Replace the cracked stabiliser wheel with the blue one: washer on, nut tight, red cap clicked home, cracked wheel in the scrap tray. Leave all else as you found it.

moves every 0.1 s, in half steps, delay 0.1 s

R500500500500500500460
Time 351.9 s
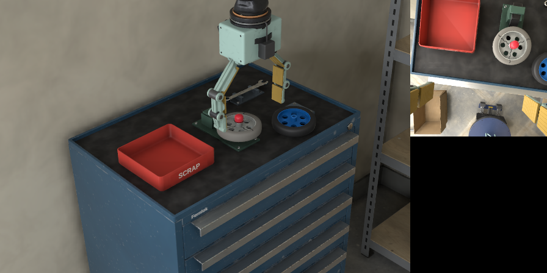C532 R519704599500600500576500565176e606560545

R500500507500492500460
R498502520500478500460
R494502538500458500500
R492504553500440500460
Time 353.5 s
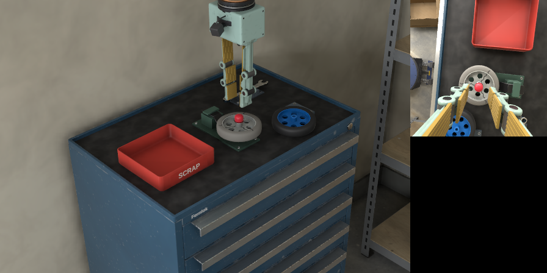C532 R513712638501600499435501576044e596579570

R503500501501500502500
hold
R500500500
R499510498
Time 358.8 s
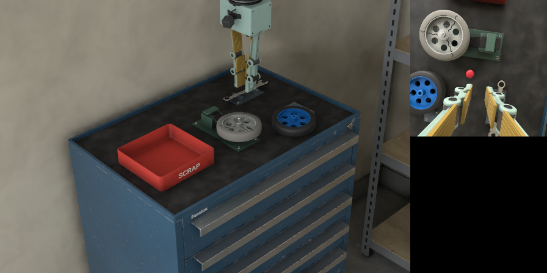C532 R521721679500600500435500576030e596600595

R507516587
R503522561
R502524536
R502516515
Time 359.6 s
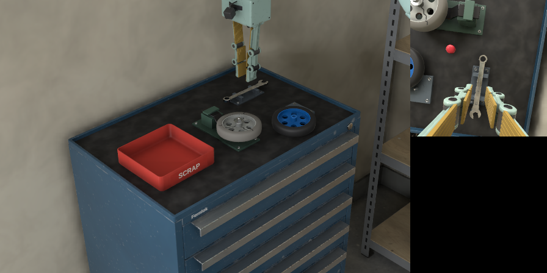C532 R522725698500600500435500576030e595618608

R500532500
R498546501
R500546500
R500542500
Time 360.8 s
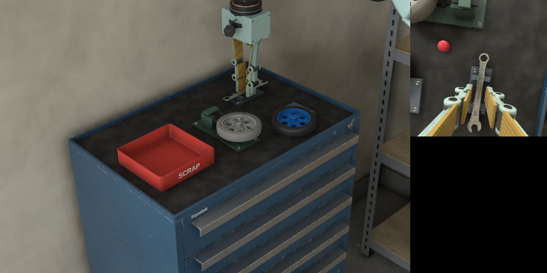C532 R522738698500600500435500576025e594622610

hold
hold
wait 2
R500486500
R499470498
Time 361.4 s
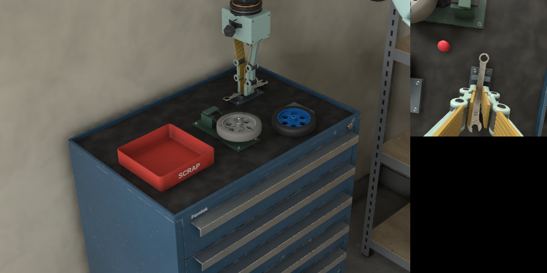C532 R522738698500600500435500576013e594622610

R497444495500502500500
R492426486500504500500
R482420464499512498500
R471432443499520498500
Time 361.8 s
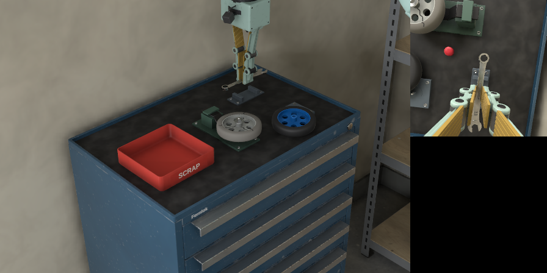C532 R521725696499600500437499577013e595617607

R461462425499528498500
R454484413499530498500
R450498411499532498500
R451498408499532498500
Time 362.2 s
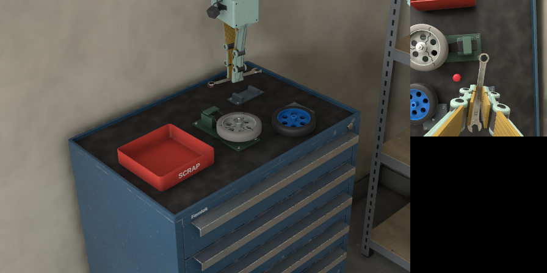C532 R512718679500600501454499589013e592606597

R454496409497532499500
R452500410498532501500
R450500411498532501500
R451500408498532501500
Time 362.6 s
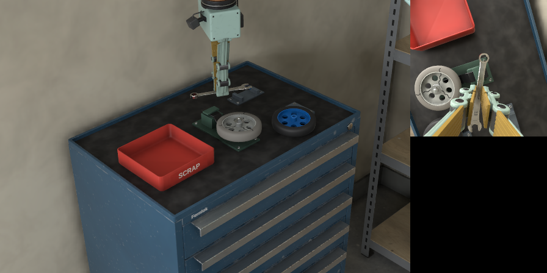C532 R502718660500600501477499597013e587600585

R452504410497532499500
R455508415496530500500
R464522435497524502500
R477532458498516501500
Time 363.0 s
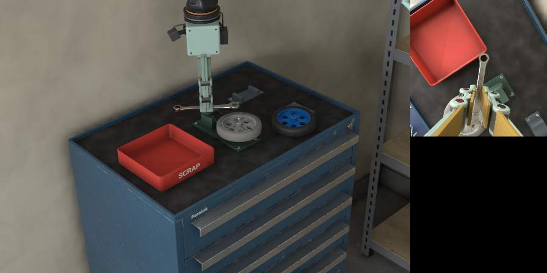C532 R492720641501600501501499600013e581596575

R490534478
R497526495
R501512502
hold
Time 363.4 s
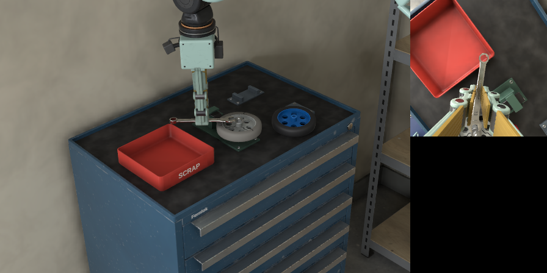C532 R490726638501600500505500600013e578598573

hold
hold
hold
R502500503500502500500
R506498506500506500500
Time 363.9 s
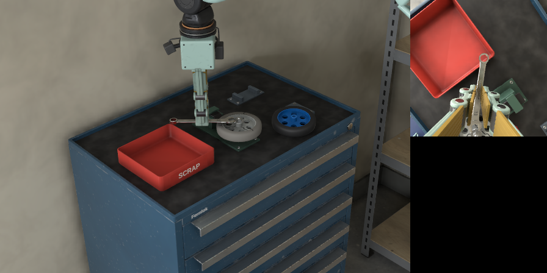C532 R490726637500600500505500600013e579598573

R510498506
R511498503
R511500503
R511500503
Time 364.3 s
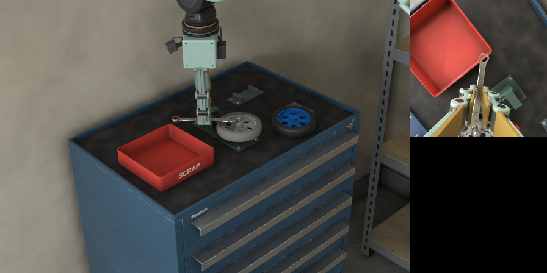C532 R491726639500600500508500600013e580597574

R511500503
R511498503
R511500503
R510500501
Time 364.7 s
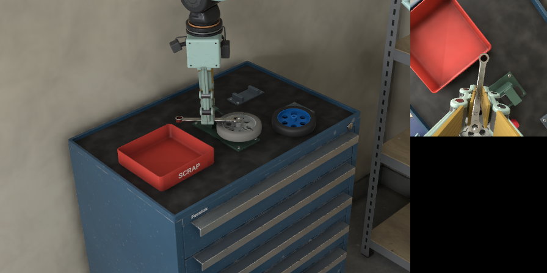C532 R494726639500600500508500600013e581596574

R505500501
hold
hold
R500500496500494500500
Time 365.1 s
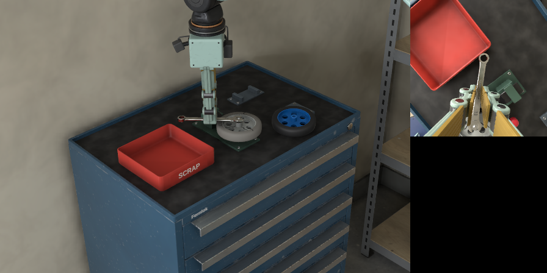C532 R495726639500600500508500600013e582595574

R500500493500486500500
R500498488500480500500
R501498486498476501500
R503498477497466499500
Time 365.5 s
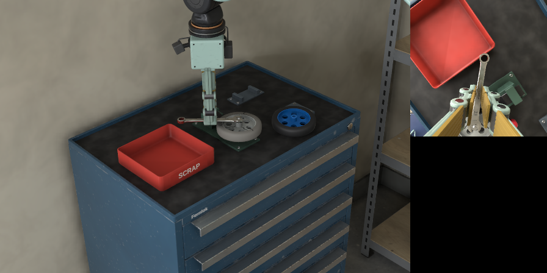C532 R495726638500600501501499600013e582594573

R505496474497460499500
R507498473499458498500
R508498474497458499500
R511498475496460498500
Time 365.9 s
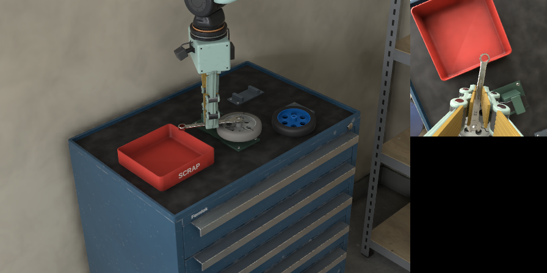C532 R496726633499600502476498597013e583591570

R512498477496462498500
R512498477498462497500
R513498479498462497500
R515498482498464497500
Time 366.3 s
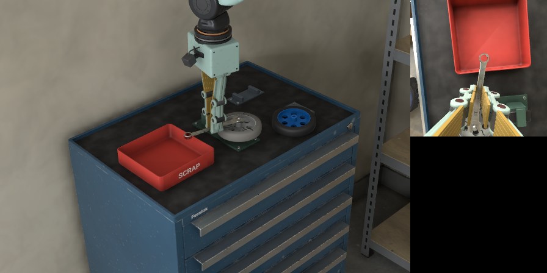C532 R498726628499600501449499586013e585587567

R514498485499468498500
hold
R498498501498500497500
hold
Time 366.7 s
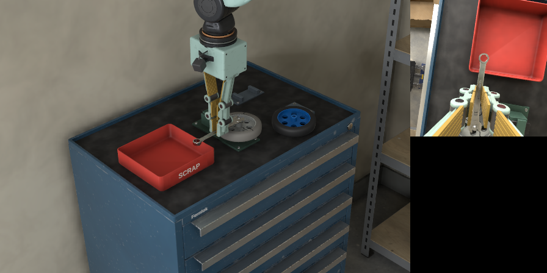C532 R501726625499600501432498573013e586584565

hold
hold
R494500490
R487496482
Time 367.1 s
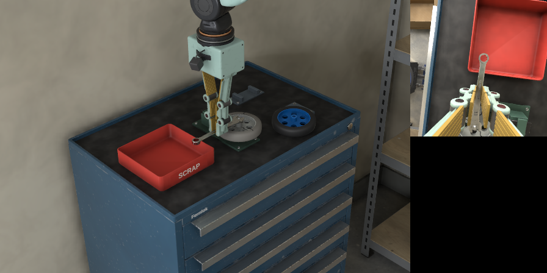C532 R500726625500600500434500575013e585586566

R485480483
R494464497
R510460536
R525468574
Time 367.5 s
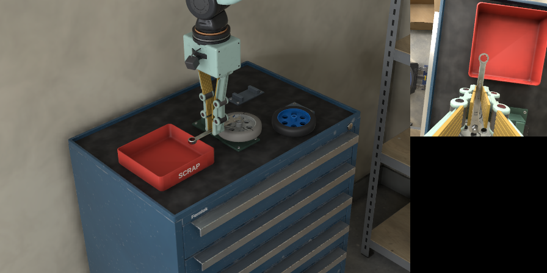C532 R498722623500600500434500575013e585584564

R533486599
R536498604500502500500
R534502605
R534500605
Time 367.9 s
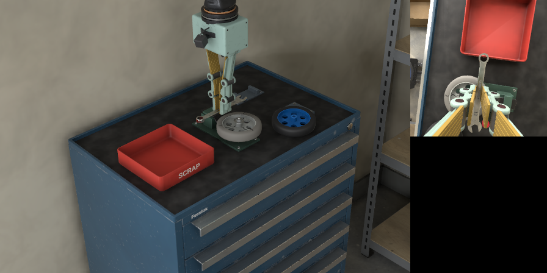C532 R504718641500600499434501575013e589588574

R534500605
R536500604503502501500
R534502605
R534502605
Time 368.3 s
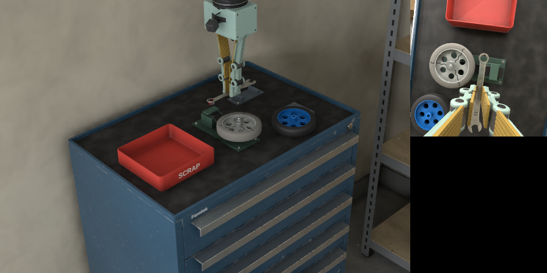C532 R511718663500600499434501576013e592596587

R534504605
R535508603
R530530594
R525558578
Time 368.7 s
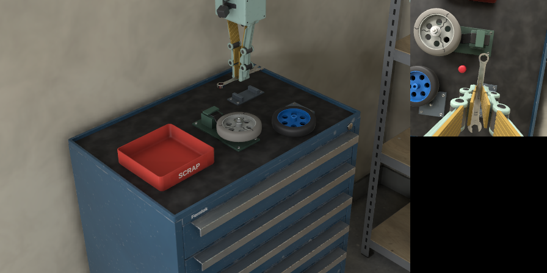C532 R518718686500600499435501576013e595608600

R514578552
R508576525504502500500
R501560506
R498540501
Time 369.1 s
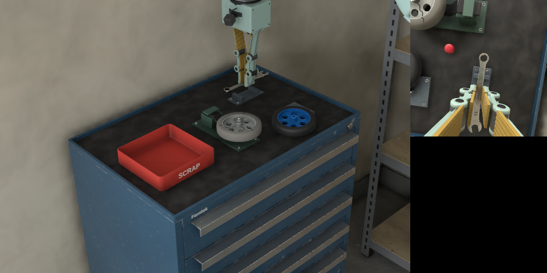C532 R522732698500600499435501576013e595621609

R499520498
R499508498500500500515
R499502498
hold
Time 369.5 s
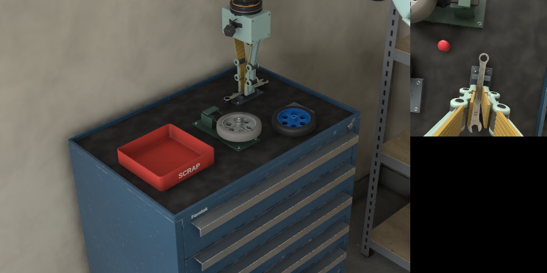C532 R522738698500600500435500576013e594622610

hold
hold
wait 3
R500486500
R499468498
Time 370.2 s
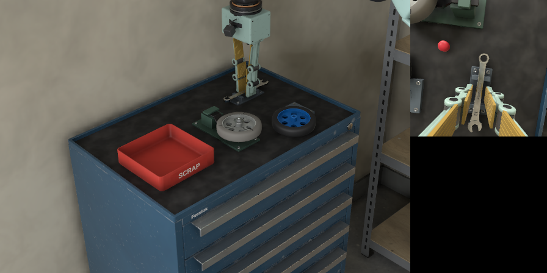C532 R522738698500600500435500576028e594622610

R499442494500508500500
R499426487500518500494
R497422471500538500500
R495434456500558500500
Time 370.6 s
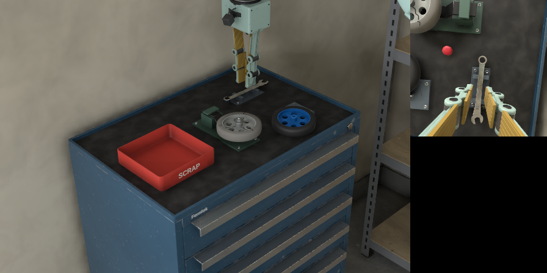C532 R522727697500600500440500580028e595616607

R493460448500570500500
R492478447497574499500
R492492447497574499500
R492498447497572499500
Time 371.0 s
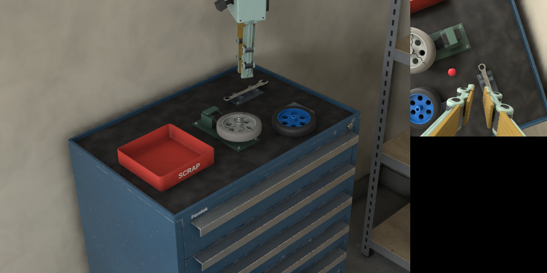C532 R521717686499600501485499599022e596604599

R492498447497572499500
R492498447497574499500
R492500447497574499500
R494498446500572500500
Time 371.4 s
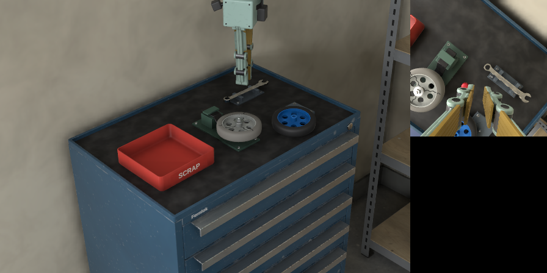C532 R519717675500600501539500592022e596597592

R495500447498572501500
R492498447497572499500
R492500447497574499500
R491502445497574499500
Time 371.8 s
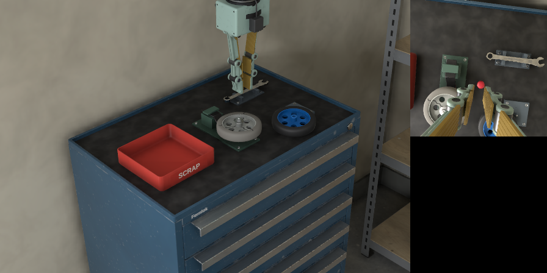C532 R518717664500600501581500558022e596590585

R494498446498574501500
R493498448498572501500
R495500447497572499500
R492502447497574499500
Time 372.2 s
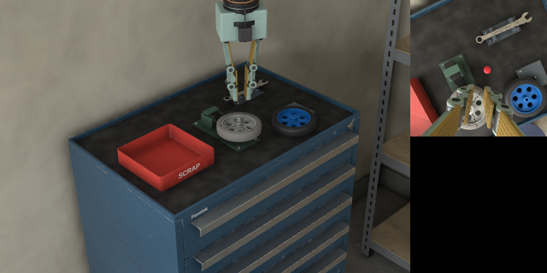C532 R516717652499600501600501507022e596585578

R491510445497574499500
R493516448497568499500
R495524464500548500500
R498530480500528500500
